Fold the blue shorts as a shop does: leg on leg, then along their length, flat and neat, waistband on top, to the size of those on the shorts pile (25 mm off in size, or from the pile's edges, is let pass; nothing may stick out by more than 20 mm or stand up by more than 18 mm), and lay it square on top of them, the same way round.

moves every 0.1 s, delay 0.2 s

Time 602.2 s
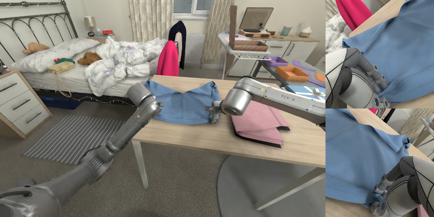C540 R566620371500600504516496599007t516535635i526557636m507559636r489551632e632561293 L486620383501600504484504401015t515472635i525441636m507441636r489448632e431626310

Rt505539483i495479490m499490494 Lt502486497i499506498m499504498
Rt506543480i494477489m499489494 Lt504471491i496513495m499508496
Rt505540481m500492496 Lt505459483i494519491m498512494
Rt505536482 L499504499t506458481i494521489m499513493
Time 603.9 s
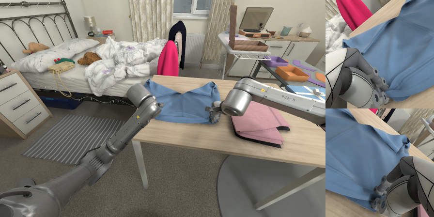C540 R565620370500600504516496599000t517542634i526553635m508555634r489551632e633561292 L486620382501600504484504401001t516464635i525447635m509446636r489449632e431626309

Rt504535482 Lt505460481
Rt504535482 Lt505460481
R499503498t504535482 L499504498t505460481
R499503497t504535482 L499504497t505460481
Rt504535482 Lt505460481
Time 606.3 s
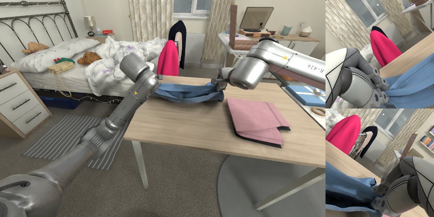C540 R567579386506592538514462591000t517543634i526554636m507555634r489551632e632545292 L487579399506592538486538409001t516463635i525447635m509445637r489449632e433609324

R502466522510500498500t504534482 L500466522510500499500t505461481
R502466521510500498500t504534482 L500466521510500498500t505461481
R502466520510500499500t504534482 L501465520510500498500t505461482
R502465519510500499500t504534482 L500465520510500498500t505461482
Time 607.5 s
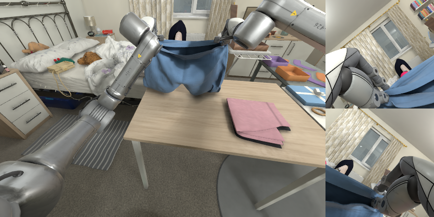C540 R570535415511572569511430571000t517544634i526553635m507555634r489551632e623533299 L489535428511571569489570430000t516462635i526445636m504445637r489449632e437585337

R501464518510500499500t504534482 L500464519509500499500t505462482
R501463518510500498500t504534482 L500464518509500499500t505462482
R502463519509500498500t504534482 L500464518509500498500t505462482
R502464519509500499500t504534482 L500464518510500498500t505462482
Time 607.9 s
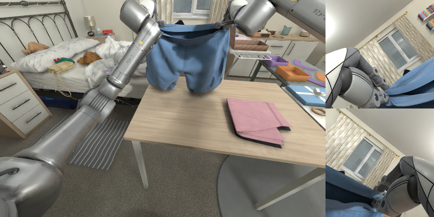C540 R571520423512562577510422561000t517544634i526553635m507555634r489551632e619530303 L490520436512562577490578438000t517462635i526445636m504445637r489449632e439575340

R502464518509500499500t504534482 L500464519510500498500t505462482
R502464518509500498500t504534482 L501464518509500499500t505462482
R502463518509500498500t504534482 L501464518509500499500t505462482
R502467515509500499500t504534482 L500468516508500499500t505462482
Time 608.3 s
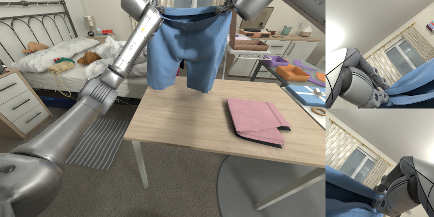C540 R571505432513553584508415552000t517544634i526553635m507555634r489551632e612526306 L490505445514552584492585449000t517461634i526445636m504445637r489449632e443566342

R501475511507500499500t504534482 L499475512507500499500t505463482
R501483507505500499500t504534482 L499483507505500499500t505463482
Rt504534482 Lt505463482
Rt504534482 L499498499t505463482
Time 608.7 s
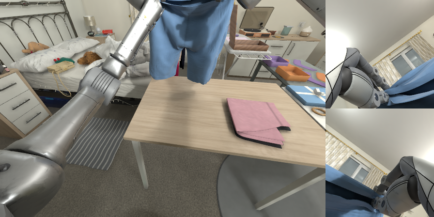C540 R572493439514544589506410543000t517544634i526553635m507555634r489551632e605522309 L491493452514544589493590457000t517461634i526445636m504445637r489449632e448556343

Rt504534482 Lt505463482
Rt504534482 Lt505463482
Rt504534482 Lt505463482
Rt504534482 Lt505463482
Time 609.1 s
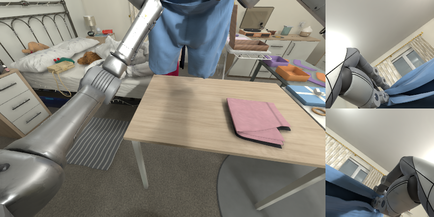C540 R572492439514542589506409542000t517544634i526553635m507555634r489551632e604521310 L491492452515542589493591458000t517461634i526445636m504445637r489449632e449555343

Rt504534482 Lt505463482
Rt504534482 Lt505463482
Rt504534482 Lt505463482
Rt504534482 Lt505463482
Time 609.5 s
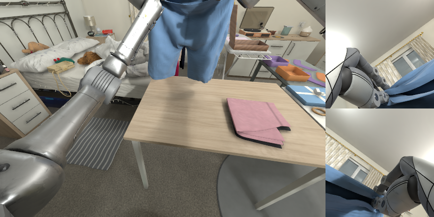C540 R572492439514542589506409542000t517544634i526553635m507555634r489551632e604521310 L491492452515542589493591458000t517461634i526445636m504445637r489449632e449555343

Rt504534482 Lt505463482
Rt504534482 Lt505463482
Rt504534482 Lt505463482
Rt504534482 Lt505463482
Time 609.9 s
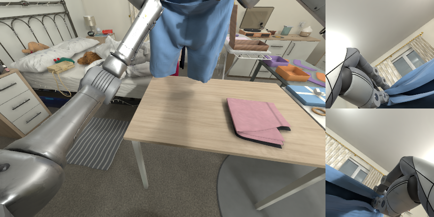C540 R572492439514542589506409542000t517544634i526553635m507555634r489551632e604521310 L491492452515542589493591458000t517461634i526445636m504445637r489449632e449555343

Rt504534482 Lt505463482
Rt504534482 Lt505463482
Rt504534482 Lt505463482
Rt504534482 Lt505463482
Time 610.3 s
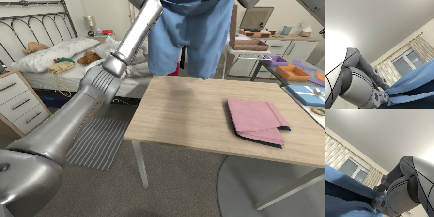C540 R572492439514542589506409542000t517544634i526553635m507555634r489551632e604521310 L491492452515542589493591458000t517461634i526445636m504445637r489449632e449555343

Rt504534482 Lt505463482
Rt504534482 Lt505463482
Rt504534482 Lt505463482
Rt504534482 Lt505463482
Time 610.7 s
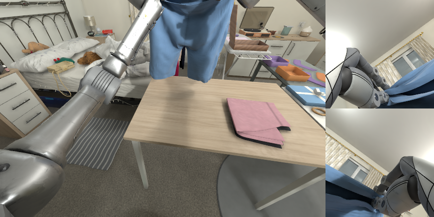C540 R572492439514542589506409542000t517544634i526553635m507555634r489551632e604521310 L491492452515542589493591458000t517461634i526445636m504445637r489449632e449555344

Rt504534482 Lt505463482
Rt504534482 Lt505463482
Rt504534482 Lt505463482
Rt504534482 Lt505463482
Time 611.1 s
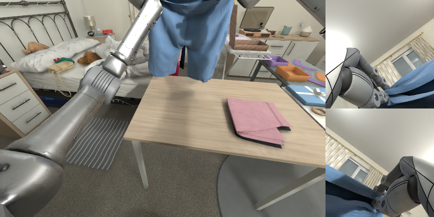C540 R572492439514542589506409542000t517544634i526553635m507555634r489551632e604521310 L491492452515542589493591458000t517461634i526445636m504445637r489449632e449555343

Rt504534482 Lt505463482
Rt504534482 Lt505463482
Rt504534482 Lt505463482
Rt504534482 Lt505463482
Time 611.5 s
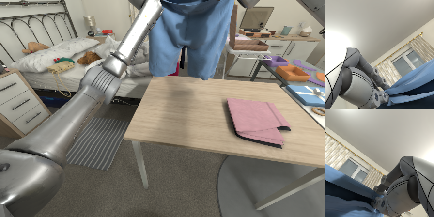C540 R572492439514542589506409542000t517544634i526553635m507555634r489551632e604521310 L491492452515542589493591458000t517461634i526445636m504445637r489449632e449555343

Rt504534482 Lt505463482
Rt504534482 Lt505463482
Rt504534482 Lt505463482
Rt504534482 Lt505463482
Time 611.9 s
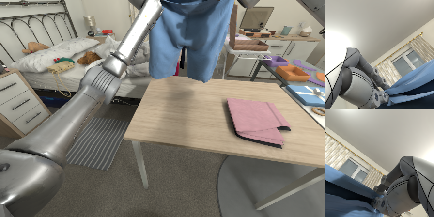C540 R572492439514542589506409542000t517544634i526553635m507555634r489551632e604521310 L491492452515542589493591458000t517461634i526445636m504445637r489449632e449555343

Rt504534482 Lt505463482
Rt504534482 Lt505463482
Rt504534482 Lt505463482
Rt504534482 Lt505463482
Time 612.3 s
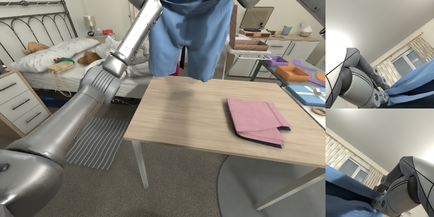C540 R572492439514542589506409542000t517544634i526553635m507555634r489551632e604521310 L491492452515542589493591458000t517461634i526445636m504445637r489449632e449555343

Rt504534482 Lt505463482
Rt504534482 Lt505463482
Rt504534482 Lt505463482
Rt504534482 Lt505463482
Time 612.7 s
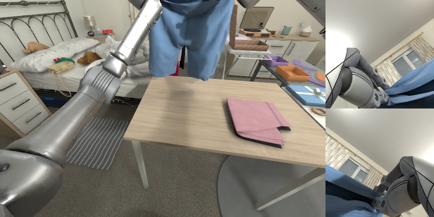C540 R572492439514542589506409542000t517544634i526553635m507555634r489551632e604521310 L491492452515542589493591458000t517461634i526445636m504445637r489449632e449555343

Rt504534482 Lt505463482
Rt504534482 Lt505463482
Rt504534482 Lt505463482
Rt504534482 Lt505463482
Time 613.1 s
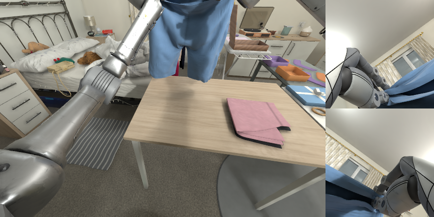C540 R572492439514542589506409542000t517544634i526553635m507555634r489551632e604521310 L491492452515542589493591458000t517461634i526445636m504445637r489449632e449555343

Rt504534482 Lt505463482
Rt504534482 Lt505463482
Rt504534482 Lt505463482
Rt504534482 Lt505463482
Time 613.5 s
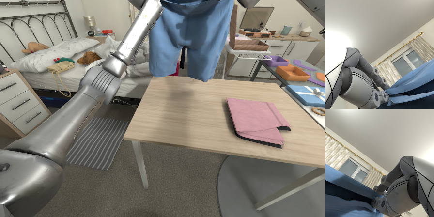C540 R572492439514542589506409542000t517544634i526553635m507555634r489551632e604521310 L491492452515542589493591458000t517461634i526445636m504445637r489449632e449555343

Rt504534482 Lt505463482
Rt504534482 Lt505463482
Rt504534482 Lt505463482
Rt504534482 Lt505463482
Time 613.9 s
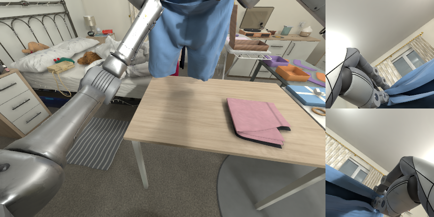C540 R572492439514542589506409542000t517544634i526553635m507555634r489551632e604521310 L491492452515542589493591458000t517461634i526445636m504445637r489449632e449555343

Rt504534482 Lt505463482
Rt504534482 Lt505463482
Rt504534482 Lt505463482
Rt504534482 Lt505463482
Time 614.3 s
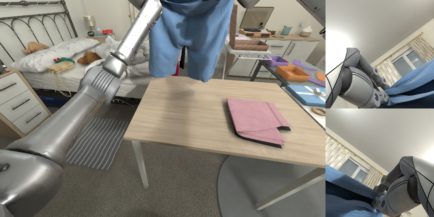C540 R572492439514542589506409542000t517544634i526553635m507555634r489551632e604521310 L491492452515542589493591458000t517461634i526445636m504445637r489449632e449555343

Rt504534482 Lt505463482
Rt504534482 Lt505463482
Rt504534482 Lt505463482
Rt504534482 Lt505463482
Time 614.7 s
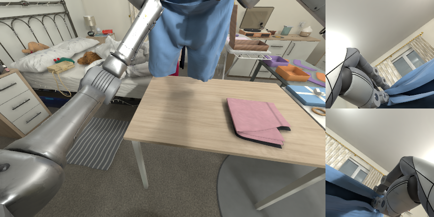C540 R572492439514542589506409542000t517544634i526553635m507555634r489551632e604521310 L491492452515542589493591458000t517461634i526445636m504445637r489449632e449555343

Rt504534482 Lt505463482
Rt504534482 Lt505463482
Rt504534482 Lt505463482
Rt504534482 Lt505463482
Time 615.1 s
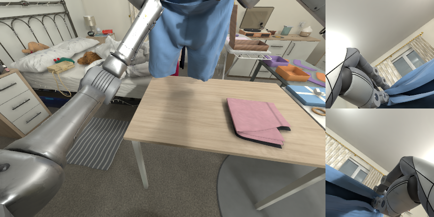C540 R572492439514542589506409542000t517544634i526553635m507555634r489551632e604521310 L491492452515542589493591458000t517461634i526445636m504445637r489449632e449555343

Rt504534482 Lt505463482
Rt504534482 Lt505463482
Rt504534482 Lt505463482
Rt504534482 Lt505463482
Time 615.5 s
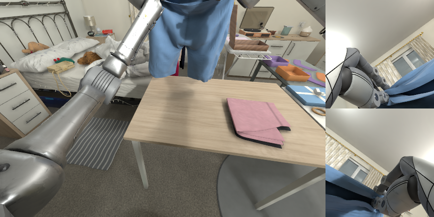C540 R572492439514542589506409542000t517544634i526553635m507555634r489551632e604521310 L491492452515542589493591458000t517461634i526445636m504445637r489449632e449555343

Rt504534482 Lt505463482e490494501
Rt504534482 L499499498t505463482e479488501
Rt504534482 Lt505463482e474484501
Rt504534482 Lt505463482e473481499
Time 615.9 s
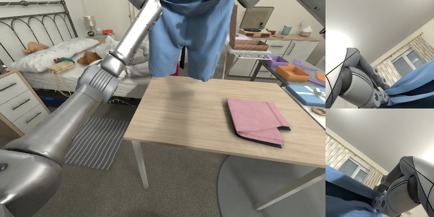C540 R572492439514542589506409542000t517544634i526553635m507555634r489551632e604521310 L491491452514542589493591458000t517461634i526445636m504445637r489449632e447554344

Rt504534482 Lt505463482e475479498
Rt504534482 Lt505463482e477476497
Rt504534482 Lt505463482e479474496
Rt504534482 Lt505463482e482474495
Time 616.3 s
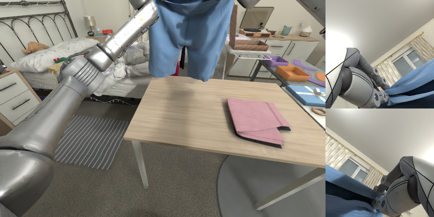C540 R572492439514542589506409542000t517544634i526553635m507555634r489551632e604521310 L491492452514542590493591458000t517461634i526445636m504445637r489449632e436547343

Rt504534482 Lt505463482e486473495
Rt504534482 Lt505463482e487472493
R501499500t504534482 L499500501500500500500t505463482e493476494
R502502506501500500500t504534482 L499503507t505463482e505489499
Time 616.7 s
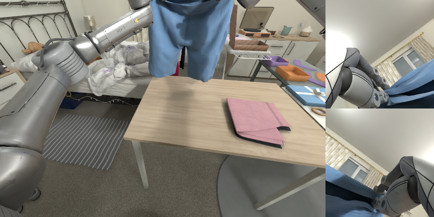C540 R572492439514542589506409542000t517544634i526553635m507555634r489551632e604521310 L491492452514542590493591459000t517461634i526445636m504445637r489449632e427536341

R502506515t504534482e483499508 L501506515501500500500t505463482e517503504
R502512525502500500500t504534482e472483508 L502511525502500499500t505463482e528513508
R502515530503500500500t504534482e460469507 L502514530503500499500t505463482
R504515527503500500500t504534483e450469508 L502515527503500500500t505463482
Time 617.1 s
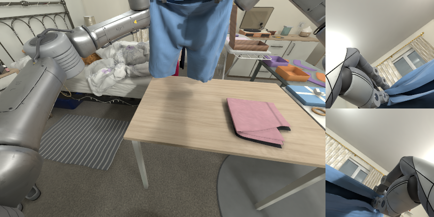C540 R573494445514542590506409541000t517544634i526553635m507555634r489551632e601521311 L492493457514541590493591460000t517461634i526445636m504445637r489449632e427530340

R505512522503501499500t504534483e442481511 L502514523503500500500t505463482
R505509515503501499500t504534482e445495513 L502513517503500499500t505463482
R503506509503501499500t504534482e455505512 L501512511503500499500t505463482
R503507505t504534482e464513512 L501510506503499500500t505463482
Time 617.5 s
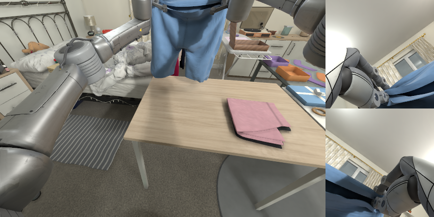C540 R574501457514538591506407537000t517544634i526553635m507555634r489551632e584510313 L493499469515537592494593463000t517461634i526445636m504445637r489449632e441535342

R502507504502501500500t504534482e468520512 L501509504502499500500t505463482
R502508504502501500500t504534482e471529514 L503509502502500500500t505463482
R500511503502501499500t504534482e474532513 L500512502t505463482
R499521500502500499500t504534482e483524509 L497522500t505463482
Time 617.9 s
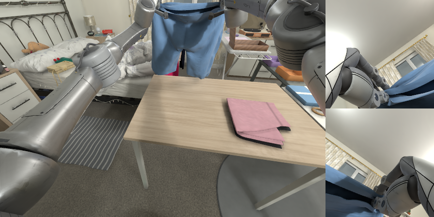C540 R575504460514535592506407535000t517544634i526553635m507555634r489551632e569512317 L494503474515534593494594466000t517461634i526445636m504445637r489449632e452538343

R498528495t504534482e490510504 L497529496t505463482
R499526490500501500500t504534483e496495498 L498527489t505463482e482539505
R499519485498501500500t504534483e500484494 L497518484499500500500t505463482
R500514482497501501500t504534482e502482493 L495511481498500500500t505463482
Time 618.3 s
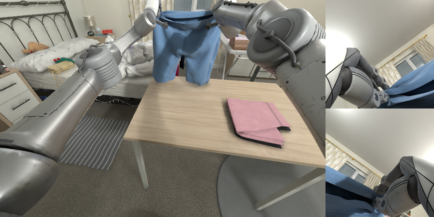C540 R574514462514533593505406533000t517544634i526553635m507555634r489551632e563518320 L494514476515534593494594467000t517461634i526445636m504445637r489449632e453539343

R500514480497500501500t504534482e501484493 L496512477498500501500t505463482
R498518477496501501500t504534482e501482491 L495517474497499501500t505463482
R496523474495501501500t504534482e503480490 L495522472496499501500t505463482
R496524472494501501500t504534482e504481490 L495524472495500501500t505463482
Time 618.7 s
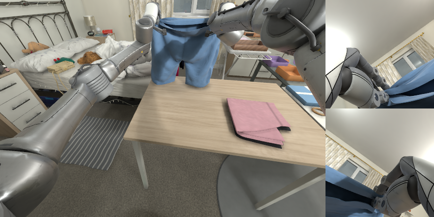C540 R574520456514537592506407536000t517544634i526553635m507555634r489551632e563507316 L493521469515537592494593463000t517461634i526445636m504445637r489449632e442553344

R497524472494500501500t504534482 L496524472495500501500t505463482
R497524472494500501500t504534482 L497524472495500501500t505463482
R498525473494500501500t504534483 L497524473494500501500t505463482
R497525473493499501500t504534483 L496523474494500501500t505463482
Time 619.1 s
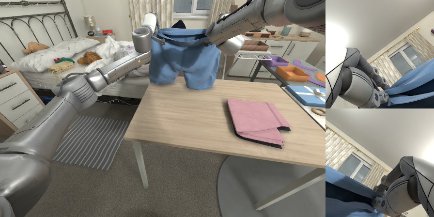C540 R572531445515544589508410543000t517544634i526553636m507555634r489551632e565497310 L491532458514544589493590457000t517461634i526445636m504445637r489449632e426561341

R497525473493499501500t504534482e511493493 L495523474494500501500t505462482
R497524473493500501500t504534482e520496494 L496523473494499502500t505462482
R497524473493500501500t504534482e528498494 L496523473494499502500t505462482
R497523473493500501500t504534482e531501494 L496522473494500501500t505462482
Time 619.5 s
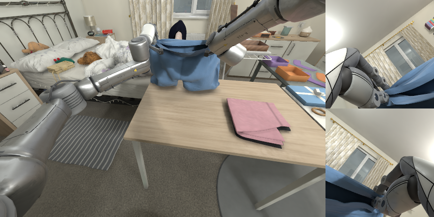C540 R570542433514551585508414551000t517544634i526554636m507555634r489551632e568491306 L489543447514552584492586449000t517461634i526445636m504445637r489449632e416565338

R496523472494500501500t504534482e532504495 L496522473494500501500t505462482
R496523472494500501500t504534482e532507495 L495522473493500501500t505462482
R497523473493499501500t504534483e533509496 L495521473494500501500t505462482
R497523473493499501500t504533483e532512496 L496522473494500501500t505462482
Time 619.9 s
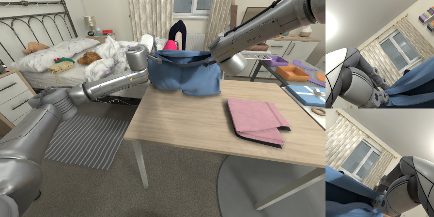C540 R569553422514559580510419558000t518544634i526554636m507555634r489551632e580489303 L487553435513559580490581442000t517461635i526445636m504445637r489449632e408569334

R496523473493499502500t504533482e528512497 L496522474494499501500t505462482
R496524473493500502500t504533482 L496523474493499502500t505462482
R496524473492500501500t504533483 L495522474493500502500t505462482
R496523473492500501500t504533483 L495522474492500501500t505462482
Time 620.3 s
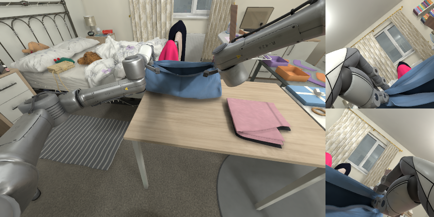C540 R567563411512566574511425565000t518544633i526554636m507555634r489551632e593492300 L485564424512566574490575435000t517461635i526445636m504445637r489449632e401572331

R496523473492499502500t504533483 L495521474492500501500t505462482
R496524473492499502500t504533483 L496522474492499501500t505462482e491502494
R497524473491500501500t504533483e512508500 L496522474492499502500t505462482
R496523474491500501500t504533483e514510500 L496522474492500502500t505462482
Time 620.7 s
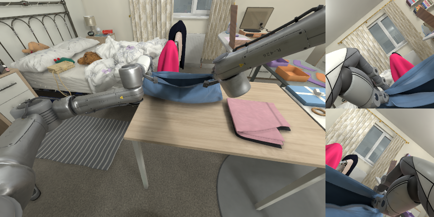C540 R565574399511574566512433573000t518544633i526554636m507555634r489551632e596492299 L484574412511574566488567427000t517462635i526445636m504445637r489449632e396575327

R497523474491500502500t504533483 L496522474492500501500t505462482
R496523473492500502500t504533483 L495522474492499501500t505462482
R496523473492500501500t504533483 L496522474492499501500t505462482
R496524473492500501500t504533483 L496522474492500501500t505462482
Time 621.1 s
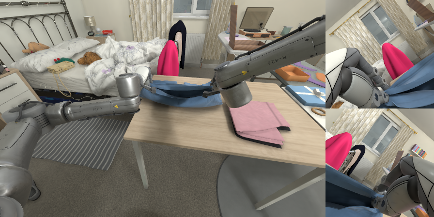C540 R563584388509582557513442581000t518545633i526554636m507555634r489551632e600494298 L482585401509582557487557419000t516462635i526445636m504445637r489449632e391576324

R496524473491500502500t504533483 L496522474492500501500t505462482
R496523473491500502500t504533483 L496522474492499502500t505462482e494503495
R496522475492500501500t504533483 L496520476493499502500t505462482
R497517480494500501500t504533483 L497515481495500501500t505462482
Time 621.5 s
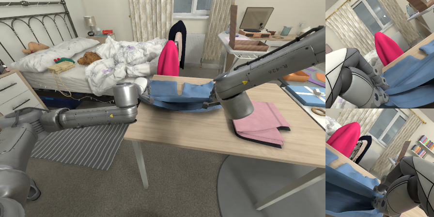C540 R561594376508588547514452587000t518545633i526554636m507555634r489551632e601496299 L480595389508588547486547413000t516462635i526445636m504445637r489449632e388579321

R498511487495500501500t504533483e498502503 L498510488496500500500t505462482
R499505493t504533483e498501502 L499504494t505462482
Rt504533483e499501501 Lt505462482
Rt504533483 Lt505462482
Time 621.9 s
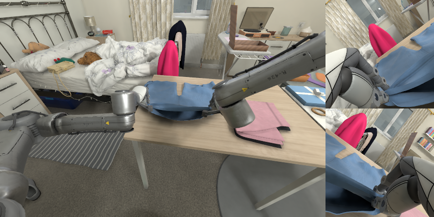C540 R560601369507591540515459590000t518545633i526554636m507555634r489551632e601497300 L479602381507591540485541410000t516462635i526445636m504445637r489449632e386581318

Rt504533483 Lt505462482
Rt504533483 Lt505462482
Rt504533483 Lt505462482
Rt504533483 Lt505462482
Rt504533483 Lt505462482
Rt504533483 Lt505462482
Rt504533483 Lt505462482
R500500499t504533483 L500498501t505462482
R500502497498499500500t504533483 L500501498499499500500t505462482
R499505494496499501500t504533483 L499504495497499501500t505462482
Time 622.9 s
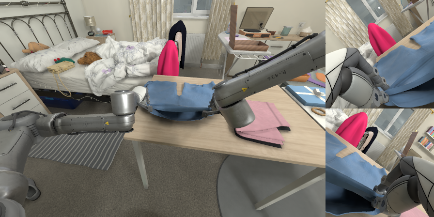C540 R560601368507591540515459590000t518545633i526554636m507555634r489551632e601497300 L479602381507592540485540410000t516462635i526445636m504445637r489449632e386581318

R499508490495500501500t504533483 L499506491495500501500t505462482
R498510487494500501500t504533483 L499508489494500501500t505462482
R498510486492500502500t504533483 L498509488493499501500t505462482
R498510487492500502500t504533483 L498509487493499501500t505462482
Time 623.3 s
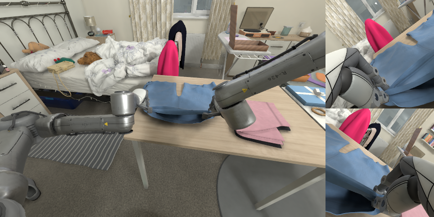C540 R560604365506593535515465592000t518545633i526554636m507555634r489551632e601497300 L478604378505594534484535407000t516462635i526445636m504445637r489449632e385581318

R498510487492500501500t504532483 L498509487493500501500t505462482
R497511486492500501500t504532483e496500503 L498509488493500501500t505462482
R497510486493500502500t504532483e497500502 L497509488493499501500t505462482
R498510486493499502500t504532483 L498509487493499501500t505462482
